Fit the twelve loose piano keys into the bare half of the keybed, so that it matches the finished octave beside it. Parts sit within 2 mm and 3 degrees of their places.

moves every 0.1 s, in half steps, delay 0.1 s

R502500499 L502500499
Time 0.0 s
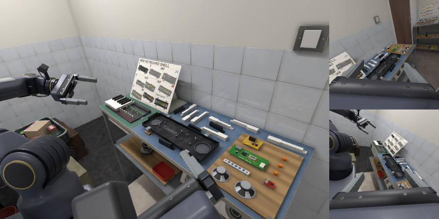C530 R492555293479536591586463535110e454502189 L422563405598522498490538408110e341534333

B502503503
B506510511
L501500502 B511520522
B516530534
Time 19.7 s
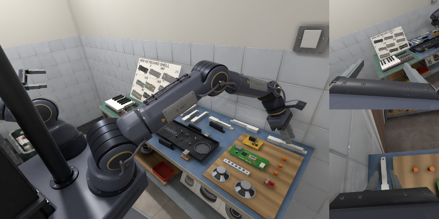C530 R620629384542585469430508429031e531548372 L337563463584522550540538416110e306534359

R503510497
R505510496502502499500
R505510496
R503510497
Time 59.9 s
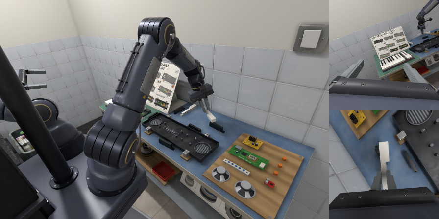C530 R536616438528595487405526483013e490515389 L337563463584522550540538416110e306534359

R374500546499544504500
R372500547500544506500
R371500549502544506500
R371500549502544506500
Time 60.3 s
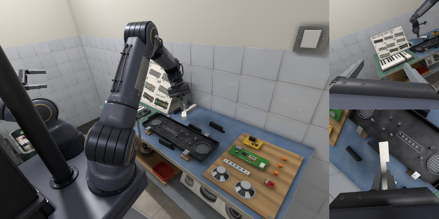C530 R510616448520596480404523514013e478518397 L337563463584522550540538416110e306534359

R372500551502544506500
R372500551502542506500
R374498550502542506500
R371500549502544506500
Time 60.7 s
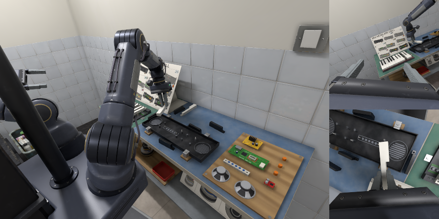C530 R483616459509597476412519543013e467524404 L337563463584522550540538416110e306534359

R372502547503544503500
R375506542503542503500
R389518528503536503500
R414532513503528503500
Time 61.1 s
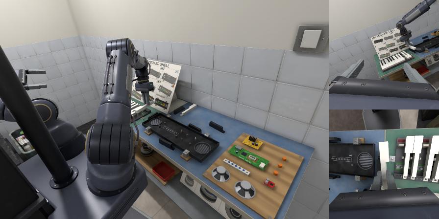C530 R457618468501597476428517567013e456531410 L337563463584522550540537416110e306534359

R456532503503516503500
R487522498501506502500
R501510497
hold
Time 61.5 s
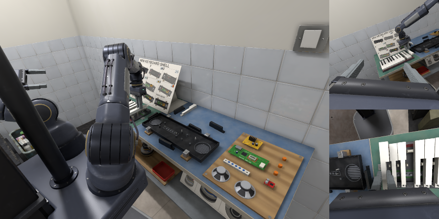C530 R451623469498597477433516572013e454534411 L337563463584522550540538416110e306534359

R501500497
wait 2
R502502499503498501500
R504508499
R504510499503498501500
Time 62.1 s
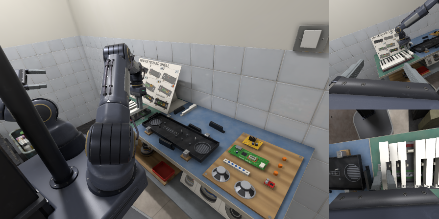C530 R452624469498597478432515572013e454534411 L337563463584522550540538416110e306534359

R500510500
R498510501
R500510500
R501510497
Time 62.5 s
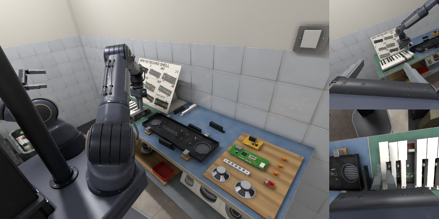C530 R452627469498598478432514571013e454535412 L337563463584522550540538416110e306534359

R501510497
R499510498
R499510498
R501510497500500500510
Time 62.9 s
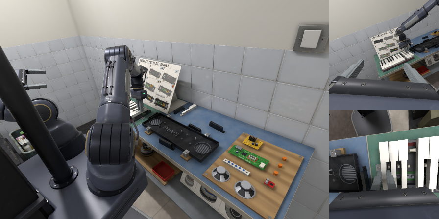C530 R452629469498598478432514572013e454536412 L337563463584522550540538416110e306534359

R501506497500500500504
hold
hold
hold
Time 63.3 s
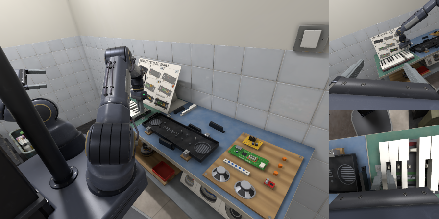C530 R452630469498598478432514572017e454537412 L337563463584522550540538416110e306534359

hold
hold
hold
R501474497
R505448496
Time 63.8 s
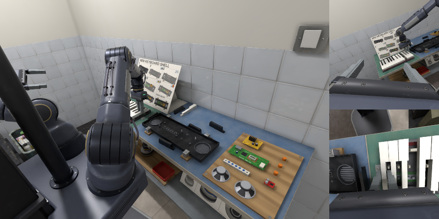C530 R452629469498598478432514571017e454536412 L337563463584522550540537416110e306534359

R525434491502500499500
R552440486502500499510e517460477
R584456481504500501500
R601476480508500499500
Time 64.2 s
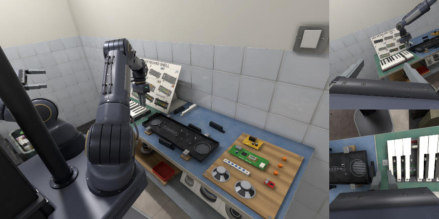C530 R461617467498598480431513572017e458528407 L337563463584522550540538416110e306534359

R613490478510500499500
R614496481512500498500
R617500484514500497500
R617498489515500499500
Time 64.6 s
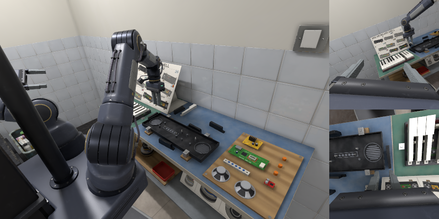C530 R484616464499599488432508572027e470522402 L337563463584522550540538416110e306534359

R617498495515500499500
R615502502514500497500
R615508513512500498500
R608514524510500499500
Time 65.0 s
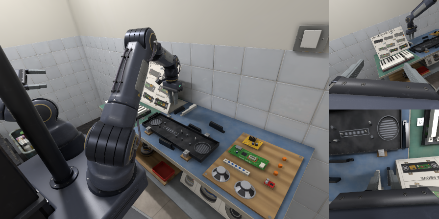C530 R511617465499600498432501573027e483524400 L337563463584522550540538416110e306534359

R594532539
R576548548
R547556539
R520548521
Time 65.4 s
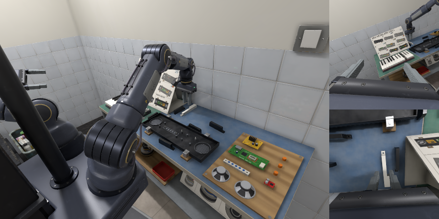C530 R524626473500600499432500573027e492540407 L337563463584522550540537416110e306534359

R504528505
R500508500
hold
hold
hold
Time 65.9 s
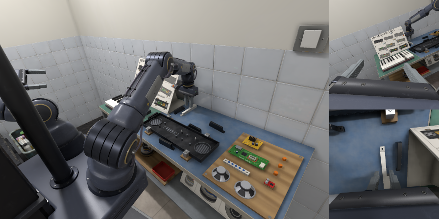C530 R525629474500600500432500573027e492543408 L337563463584522550540538416110e306534359

hold
R499516498
R499530498
R499530498
R501516497
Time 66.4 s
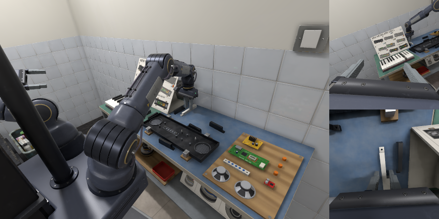C530 R525634474500600500432500573027e493546409 L337563463584522550540537416110e306534359

R501508496
R501504496500500500473
hold
hold
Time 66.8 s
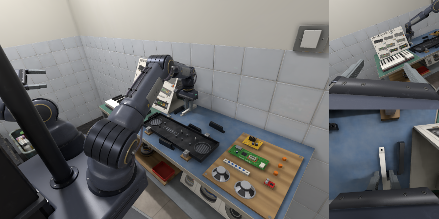C530 R525635474500600500432500573019e493547409 L337563463584522550540537416110e306534359

hold
hold
hold
R501494497
R501470497
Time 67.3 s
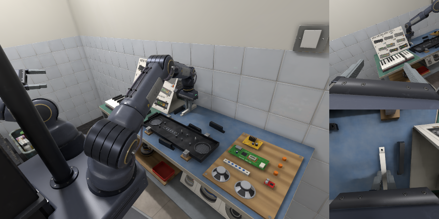C530 R525635474500600500432500573013e493546409 L337563463584522550540538416110e306534359

R501442496500496500500
R494424477500480500500
R488426453500460500500
R479442433500444500500
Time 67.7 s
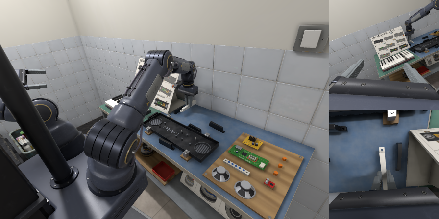C530 R524624471500600500425500566013e492535404 L337563463584522550540537416110e306534359

R469464424500434500500
R455482427500430500500
R445492434498428501500
R432496452498428501500
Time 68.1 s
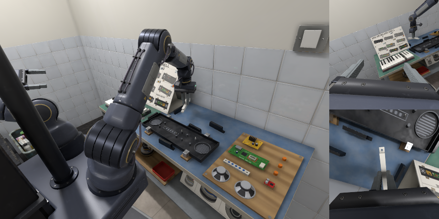C530 R517617457500600501403500525013e491519392 L337563463584522550540538416110e306534359

R423498468500430500500
R419498488500430500500
R416498502500430500500e477488502
R419500516498432501500e476498510
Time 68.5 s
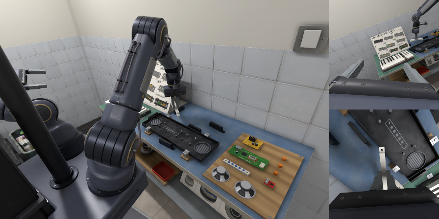C530 R501617452501600500403501475013e487514389 L337563463584522550540538416110e306534359

R417500523500430500500
R423498529501430502500
R423498533501430502500
R423500535500430500500
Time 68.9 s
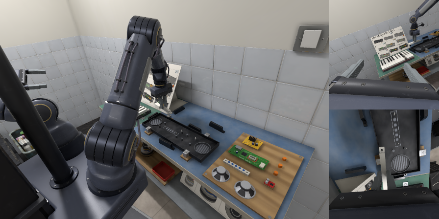C530 R484617457500600500428500431013e484516393 L337563463584522550540537416110e306534359

R425500539500430500500
R427498538500430500500
R427498540500428500500
R425498541503428501500
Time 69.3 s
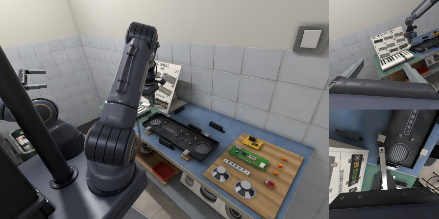C530 R469617466500600500470500405013e479521399 L337563463584522550540538416110e306534359

R423498542503428501500
R427500540500430500500
R425500539500428500500
R425502535500430500500
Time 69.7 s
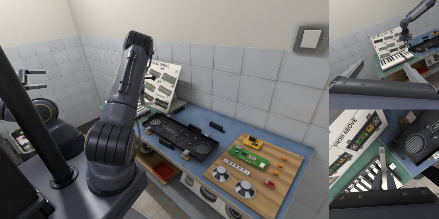C530 R453617475500600499521499402013e473529407 L337563463584522550540538416110e306534359

R426506532503432501500
R432516524503440501500
R446526515502452499500
R468526507500472500500
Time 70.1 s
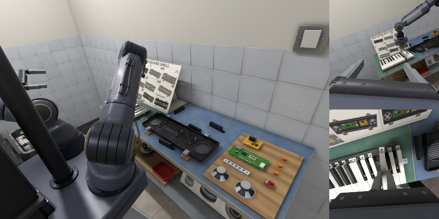C530 R437621481500600500565500424013e465537412 L337563463584522550540538416110e306534359

R490520501
R501510497
hold
hold
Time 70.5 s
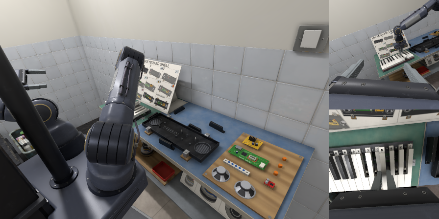C530 R435624482500600500568500427013e465539413 L337563463584522550540538416110e306534359

hold
R500500500
R500504500503500501500
R502508499
R503510497
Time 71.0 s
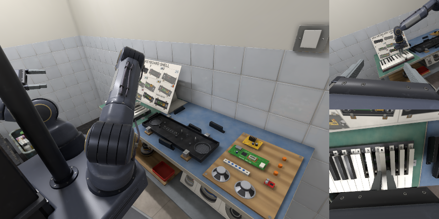C530 R435625482499600501568501427013e465539413 L337563463584522550540538416110e306534359

R501510497
R499512498
R502510499
R502510499
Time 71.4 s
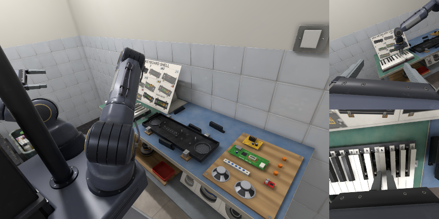C530 R436627482500600501568501427013e465541414 L337563463584522550540538416110e306534359

R501506497500500500510
R499502498500500500505
hold
hold
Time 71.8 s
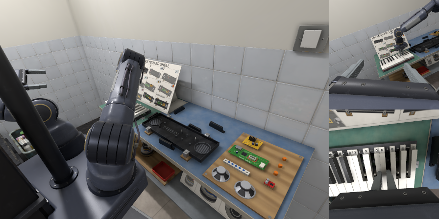C530 R435628482500600500569501427019e465541414 L337563463584522550540538416110e306534359

hold
hold
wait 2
R501474497
R507448495502500499500
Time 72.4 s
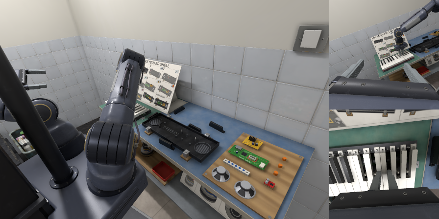C530 R435628482500600500568501427018e465541414 L337563463584522550540538416110e306534359

R530434494507500495500
R557440487509500490503
R588458478514500485500
R606478469515502482500
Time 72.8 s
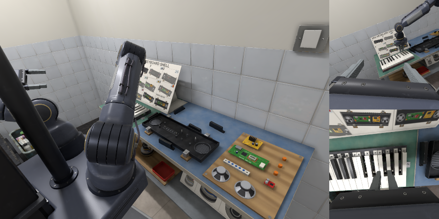C530 R443616480504600505569501427018e470529408 L337563463584522550540538416110e306534359

R615490464517502481500
R616494464519502481500
R614496462518500479500
R616496464518502479500
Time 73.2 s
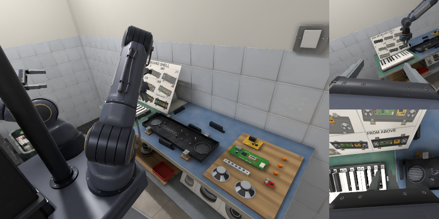C530 R470614473520596519568501427021e479518397 L337563463584522550540538416110e306534359

R616496468518502479500
R617496472518502479500
R619500477516500480500
R618508486516500480500
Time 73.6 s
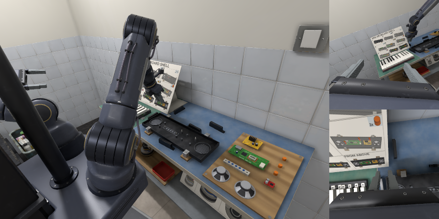C530 R491614468532590530567500426021e483512389 L337563463584522550540538416110e306534359

R595524518517502481500
R570538543517502481500
R537546544512500487500e466540554
R512544528506500494500
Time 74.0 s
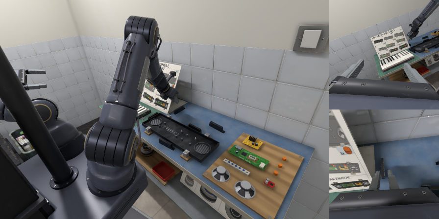C530 R509620472543581539567500426021e480517396 L337563463584522550540538416110e306534359

R500526511503500497500
hold
hold
hold
